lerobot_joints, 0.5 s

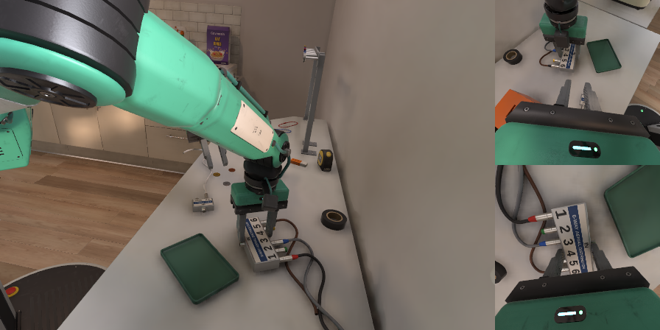R joints -43 117 17 106 103 -58 -47, 506 -487 32, 0 0 -100, -95 30 1, 54. L joints 73 -6 -75 80 85 -57 149, 500 -322 134, -12 -74 -67, -95 27 -13, 26. Torso joints 555. Camera 199 -855 443, 53 72 -46, 82 -56 7
{"right_j1.pos": -43.1, "right_j2.pos": 116.9, "right_j3.pos": 17.0, "right_j4.pos": 105.6, "right_j5.pos": 103.3, "right_j6.pos": -57.7, "right_j7.pos": -46.6, "right_grip.pos": 50, "left_j1.pos": 72.5, "left_j2.pos": -5.8, "left_j3.pos": -75.2, "left_j4.pos": 80.4, "left_j5.pos": 84.8, "left_j6.pos": -56.5, "left_j7.pos": 149.2, "left_grip.pos": 24, "t1.pos": 555.1}

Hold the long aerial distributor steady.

{"right_j1.pos": -45.8, "right_j2.pos": 121.7, "right_j3.pos": 19.4, "right_j4.pos": 109.8, "right_j5.pos": 103.0, "right_j6.pos": -55.0, "right_j7.pos": -38.9, "right_grip.pos": 62, "left_j1.pos": 72.5, "left_j2.pos": -5.8, "left_j3.pos": -75.3, "left_j4.pos": 80.4, "left_j5.pos": 84.8, "left_j6.pos": -56.5, "left_j7.pos": 149.2, "left_grip.pos": 24, "t1.pos": 555.2}
